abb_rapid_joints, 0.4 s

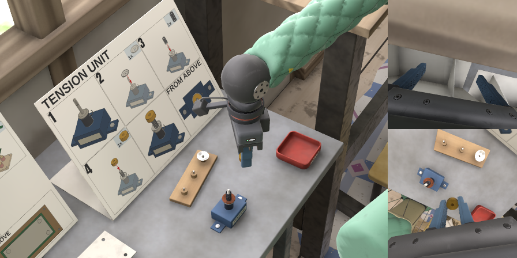R joints -47 121 64 140 -67 82 -149, 486 -219 116, 0 1 -100, 68 -73 0, 24. L joints 109 29 -95 75 104 -98 47, 913 138 196, 0 0 -100, 0 -100 0, 110. Torso joints 453. Camera 35 500 1096, 43 -54 -73, -81 -58 -5
T_ROB_R: MoveAbsJ [-46.9,121.2,64.2,139.5,-67.5,81.9,-148.7], vmax, fine, tool0;
T_ROB_R: g_MoveTo 24.0;
T_ROB_L: MoveAbsJ [108.5,29.1,-95.1,75.4,104.3,-97.6,46.5], vmax, fine, tool0;
T_ROB_L: g_MoveTo 110.0;
Set_torso [452.9];

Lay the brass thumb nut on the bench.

T_ROB_R: MoveAbsJ [-48.5,115.8,59.0,140.5,-73.9,81.5,-141.7], vmax, fine, tool0;
T_ROB_R: g_MoveTo 12.0;
T_ROB_L: MoveAbsJ [108.5,29.1,-95.1,75.3,104.3,-97.6,46.5], vmax, fine, tool0;
